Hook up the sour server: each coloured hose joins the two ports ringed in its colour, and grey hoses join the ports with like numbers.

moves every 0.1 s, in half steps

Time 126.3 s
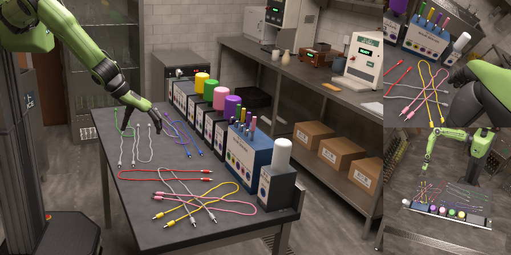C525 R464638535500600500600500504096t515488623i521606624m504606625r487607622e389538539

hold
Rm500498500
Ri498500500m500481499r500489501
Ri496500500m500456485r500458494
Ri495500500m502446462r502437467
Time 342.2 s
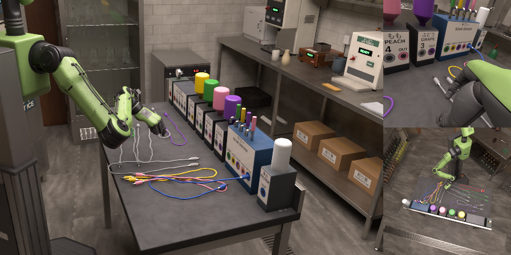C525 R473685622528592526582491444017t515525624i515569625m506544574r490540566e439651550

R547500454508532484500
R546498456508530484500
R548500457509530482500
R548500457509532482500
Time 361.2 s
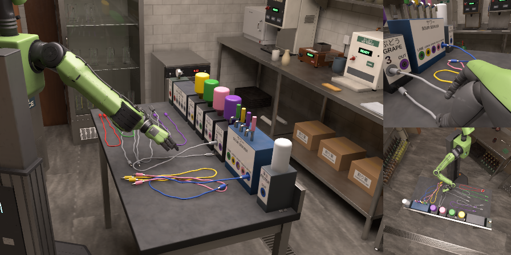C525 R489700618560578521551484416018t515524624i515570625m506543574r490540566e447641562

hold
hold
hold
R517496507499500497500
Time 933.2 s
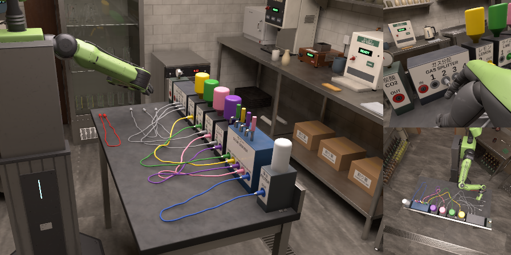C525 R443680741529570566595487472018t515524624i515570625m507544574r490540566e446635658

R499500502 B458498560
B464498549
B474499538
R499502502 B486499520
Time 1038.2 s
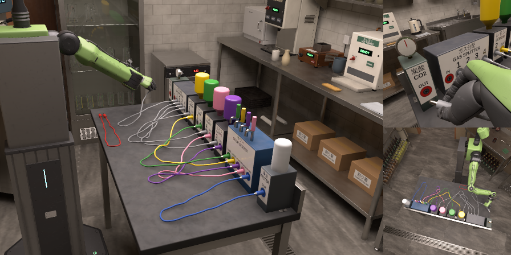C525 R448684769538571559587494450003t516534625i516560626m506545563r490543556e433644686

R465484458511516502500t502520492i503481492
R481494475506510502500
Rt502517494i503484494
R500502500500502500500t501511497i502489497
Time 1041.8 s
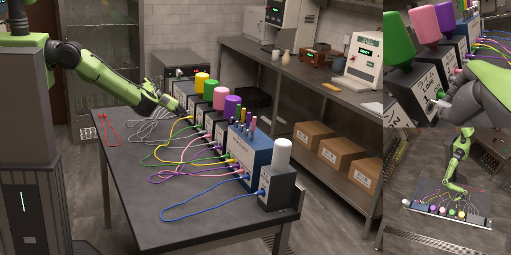C525 R498682677561570537556496417003t516534624i516560625m506545563r490543556e458645608

R521530497477506513500
R524536499475510517500
R521538502477512521500t499512496i502488496
R515534503482514519500t499514495i502486495
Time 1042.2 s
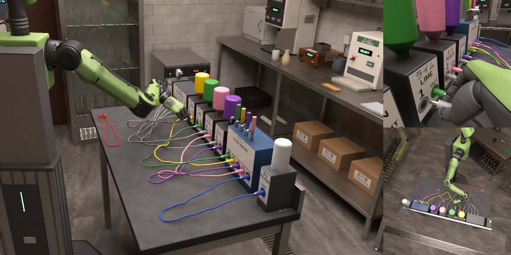C525 R502690676553583520551488415003t516534624i516560626m506545562r490543556e454650616

R509526504488514518500t500516494i503484494
R504518505493512514500t500518494i503482493
R501508503t500520493i503480492
R499502502t501522492i503478491
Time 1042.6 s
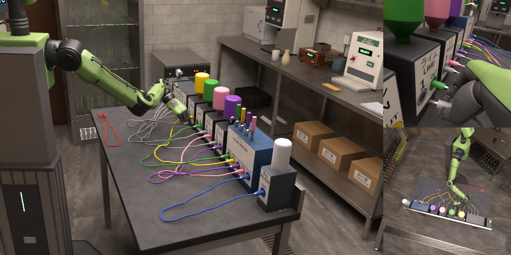C525 R503695676545589510545488412003t515534624i516559626m506545562r490543556e451651623

R500500500500500500500t501519493i503481493
Rt500512496i502488496
Rt500510497i502490497
hold
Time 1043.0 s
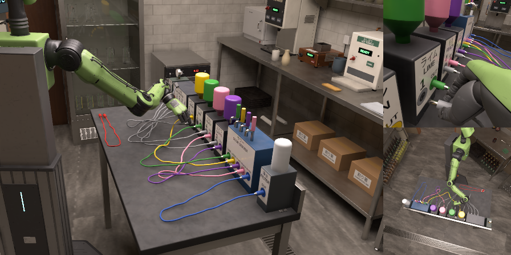C525 R503695676545589510545488411003t515534624i516560626m506545562r490543556e451651623

hold
R501498498
hold
R500498500
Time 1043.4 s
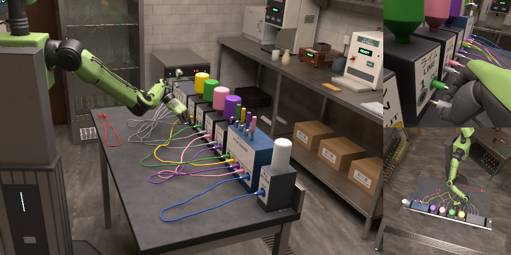C525 R503695676545589510545488411003t515534624i516560626m506545562r490543556e451651623

hold
hold
R511498502
R519498503
R518498505
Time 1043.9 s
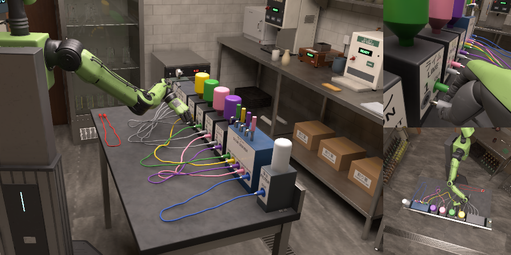C525 R506695677545589510545488411003t515534624i516560626m506545562r490543556e451650624

R511500505502500501500t501513496i502487496
R511500505t501515495i502485495
R509500504t501517494i502483494
R508498503t500511497i501490497
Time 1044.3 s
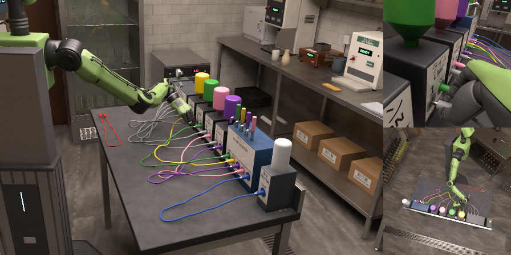C525 R508695678544589511545489411003t515534624i516559626m506545562r490543556e452649626

hold
Rt501512496i502489496
Rt502514495i503486495
Rt502519493i503482493
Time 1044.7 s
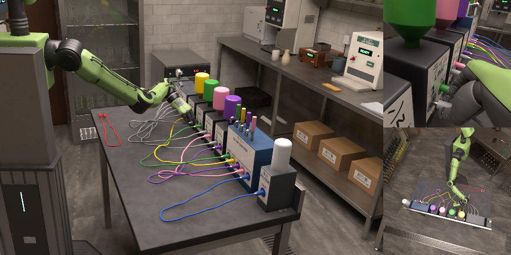C525 R509694678544589511545489411003t515534624i516560626m506545562r490543556e452649626

R503500502503502499500t503524490i504477490
R507502504t503527489i504474488
R508502506502502501500t504528488i505472487
R510502507503502502500
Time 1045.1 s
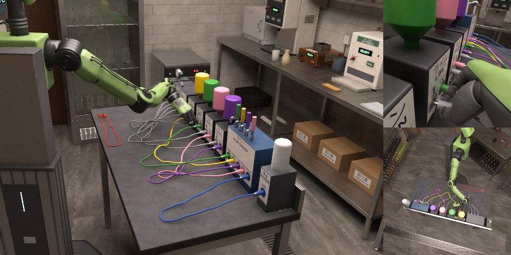C525 R509695678544589511543490410002t514535624i517560626m506545562r490543556e451649627

R511502509504502501500
R513504509504502501500t505527488
R512502508
R512500508
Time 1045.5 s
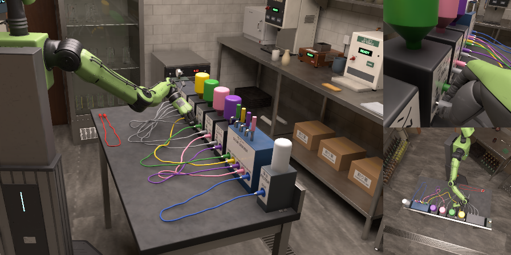C525 R510695679544589512541492409001t514536624i516560626m506545562r490543556e451649629

R512502508
hold
hold
R510502507
Rt505521492i503478491
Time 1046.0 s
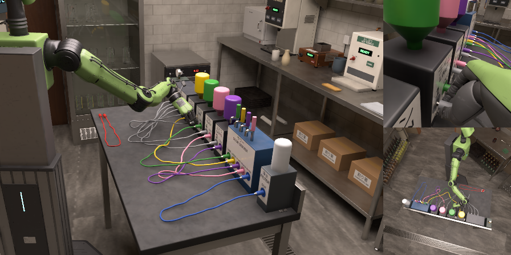C525 R510695679543589512541492409001t513536624i516560626m506545562r490543556e451648629

R506502506t502507498i501492498
R502504504t500499500i501501500
R499504502t500498500i501502500
R494502498498498499500t500497500i500502500
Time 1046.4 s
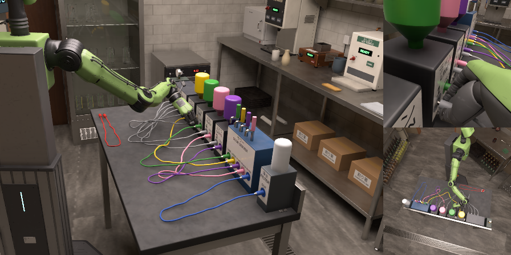C525 R510695679544589513542492410005t513534624i516563626m506545562r490543556e451649629

R481500492499492494500t500496500i500503500
R471500486499484490500t501495500i499504499m500499505r500498504
R471502483499480490500i499502499m500499504r500497506
R478506486501480491500m500499507r500498507
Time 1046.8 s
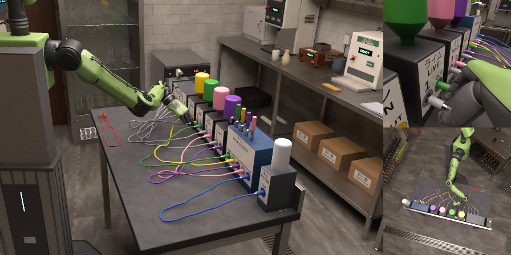C525 R505695677548586518552489415011t514529624i515566625m506544566r490540561e452651620

R489504495502488494500t501499500m500500504r500500506
R496502499501496498500m500500503r500500504
Rm500500502
Rm500500502
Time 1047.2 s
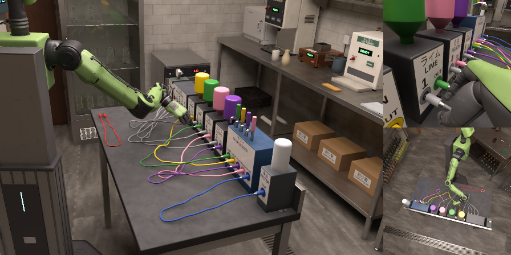C525 R504696676549585520555488417012t515528624i515567625m506543571r490540566e453651616

Rt500503500i500496500m500500504
hold
Rt500503500i500495500
Rt500503500i500495500
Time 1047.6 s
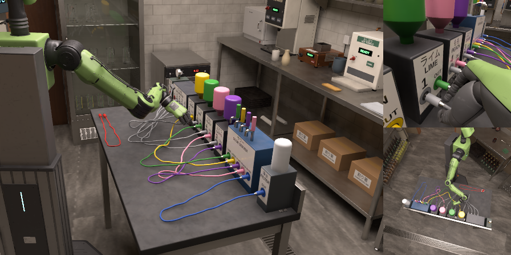C525 R504696676548585520555488417006t515531624i515562625m506543574r490540566e453651616

Ri501495500
Rt500503500i501495500
Rt500503500i501495500
Rt500503500i500495500
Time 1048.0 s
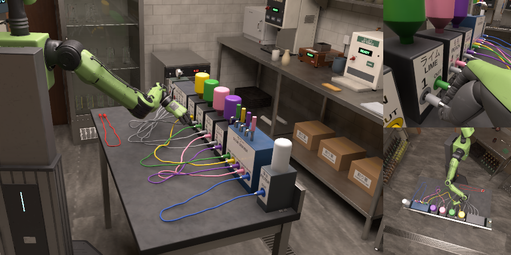C525 R504696676548585520555488417000t515535624i516557626m506543574r490540566e453651616

Rt500503501i500499500
Rt500504500
Rt500505500i500500499
Rt500506499
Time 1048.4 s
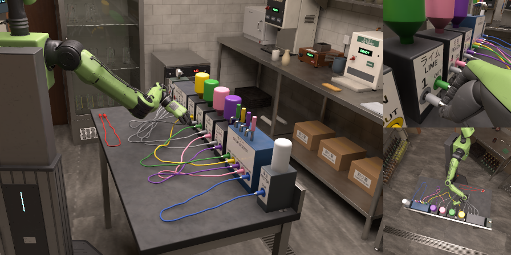C525 R504696676548585520555488417000t515537625i516558626m506543574r490540566e453651616

Rt500506500
Rt500503499i500498499
Rt502511496i502488496m500500499r500500499
Rt503520492i504479492m500500497r500500497
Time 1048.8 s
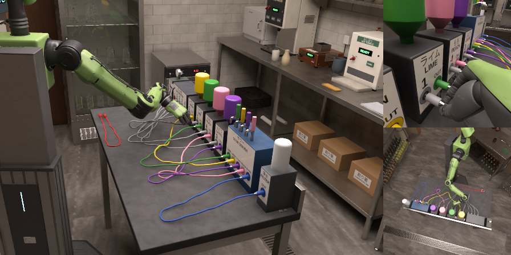C525 R504696676548585520555488417000t514539625i516558626m506543574r490540565e453651616

Rt502519493
R502498501m500500497r500500497
R505498503t502522491i502478491m500500497r500500497
Rt502525490i502475489m500500497
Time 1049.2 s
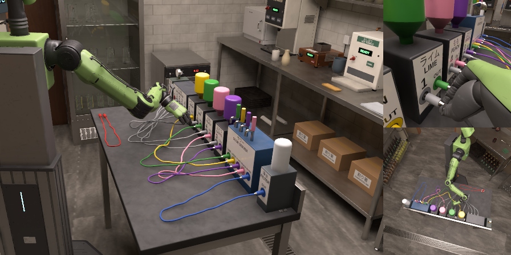C525 R504696676548585520555488417000t514539625i516557626m507543569r490540561e453651617

R508498503t504527488i505472487m500500497r500500497
R511498505t504530486i506470485m500500497
R515498510t505532485i507469484m500500497r500501497
R522500514503500499500i506469484m500500497
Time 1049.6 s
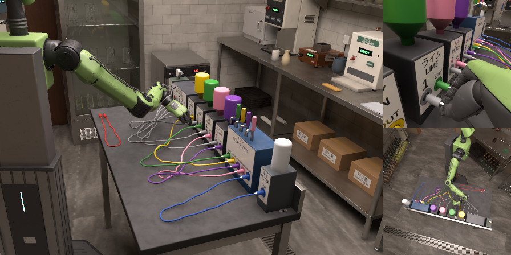C525 R505695677548585520554489417000t514539625i516557626m507544566r490541558e453651617

R528502516504500501500m500500497
R526502512m500501498r500501499
R524498511501498498500t505532484
R526498512m500501499r500501499
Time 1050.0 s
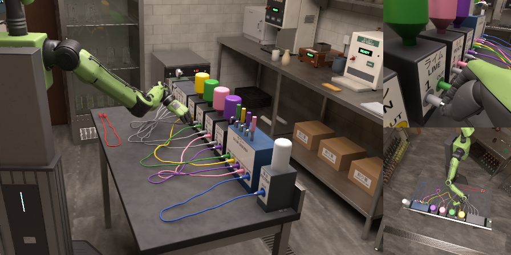C525 R506695677548586520554489416000t513539625i516557626m507544563r490542556e453650619

Rr499501499
hold
hold
R517500507t506527487i505472486m500500501r500500501
R512500503t505511495i503487494m500498503r501499504
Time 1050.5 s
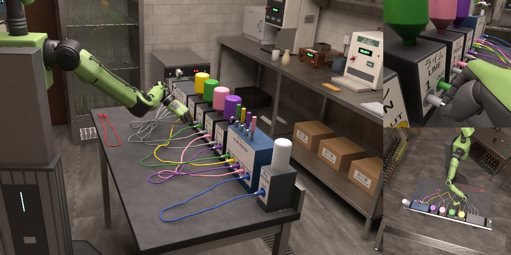C525 R506695677548585520554489416000t512539624i516557626m507545563r489543556e453650619

R504500501t503492500i500505499m500498508r501497507
R498500499498498499500t503485501i499512500m500499509r500499506
R492498497498498499500t503484501i499513500r500499506
R487494494499498497500t501490500i499511500m499501503r500500504
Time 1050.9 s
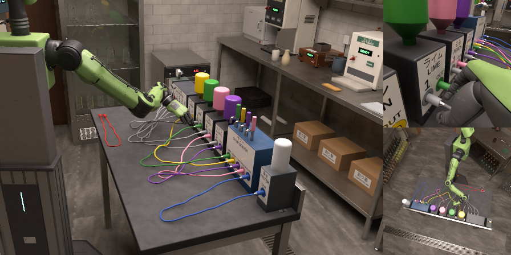C525 R505695677548585520555488417016t516525625i515569625m507543573r490540564e453650617

R486480493502496494500t500497500i500503500m499500502
R484466492503490488500i500499500
R474458488506486484500m500500501
R467456485507482483500t500501500
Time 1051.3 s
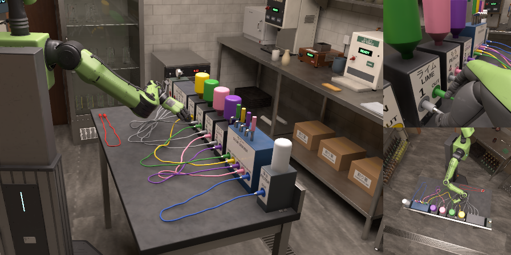C525 R500687675554580527560485421018t515523625i515570625m506543574r490540566e456647611

R464462486507482486500
R464474488507484490500
R477488495505490496500
hold
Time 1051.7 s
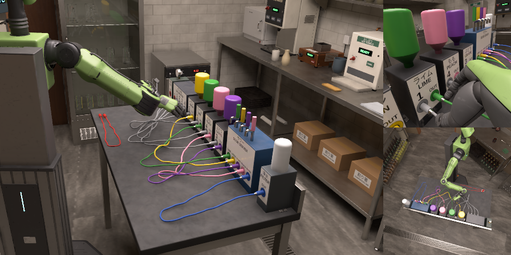C525 R494682673556574536567484427018t516524625i515570625m506543574r490540566e460642603

R500500500500500500500
hold
R500500500
Rt499496500i499505501
Rt499486502i499517502
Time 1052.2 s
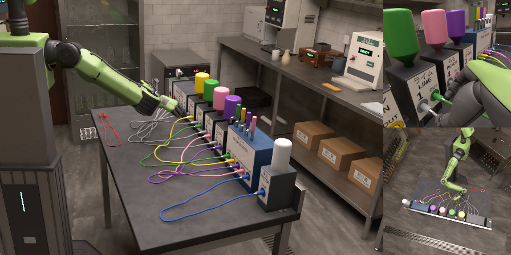C525 R495682673556575535567484427021t515522625i515573626m506543574r490540566e461642603

Rt499473500i499528500
Rt500470498i500528497
Rt501478497i501518497
hold
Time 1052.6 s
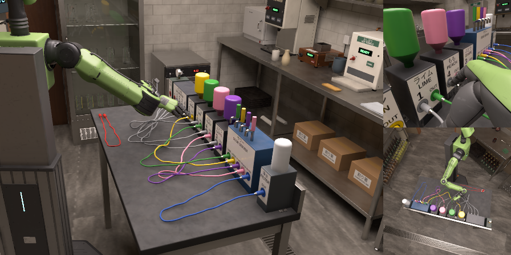C525 R495682673556575535567484427067t515492624i515603624m506543575r490540566e460642603

Rt500496499
hold
hold
Rt500506501i500494501
Rt500512502i500488501
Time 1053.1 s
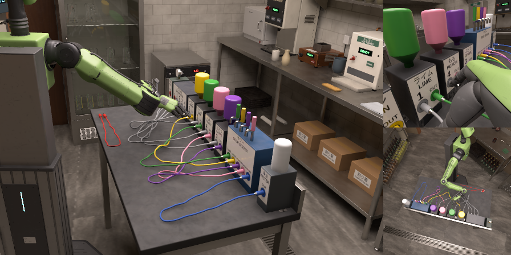C525 R495682673556575535567484427066t515490623i515598626m506543575r490540566e460642603

Rt500514501i500489500
Rt500511501i500494498
Ri500492488
Rt500502497i500488482
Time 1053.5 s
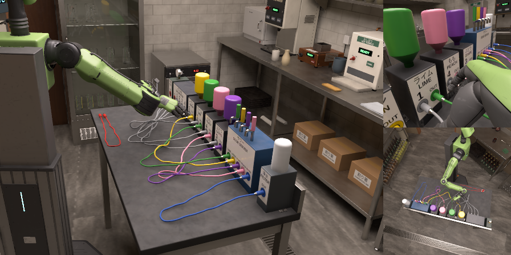C525 R495683673556575535567484427045t515504625i515583619m506543575r490540566e460642603

Rt500506492i501490485
Rt500510484i501491493
Rt500510484i501490498
Rt501510489i502488500
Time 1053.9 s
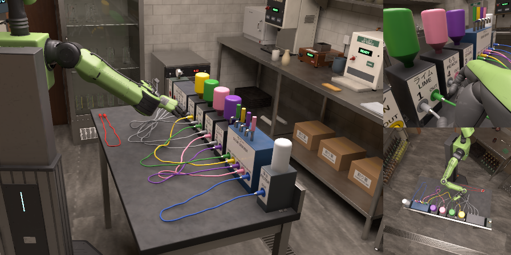C525 R495683673556575535567484427026t516516609i517570608m506543575r490540566e460642603

Rt501510496i500495500
Rt501511499i500495500
Rt501509500i500497500
Rt501507500
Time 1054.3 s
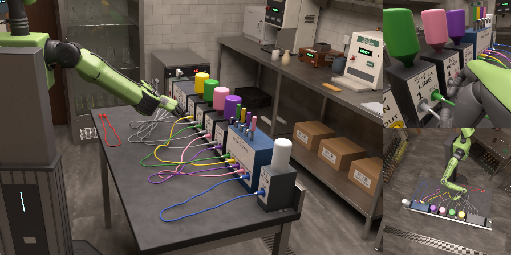C525 R495682673556575535567484427011t517528607i518564608m506543574r490540566e460642603

Rt500498499i501497499
Rt500496500i500499500
Rt500501500
hold
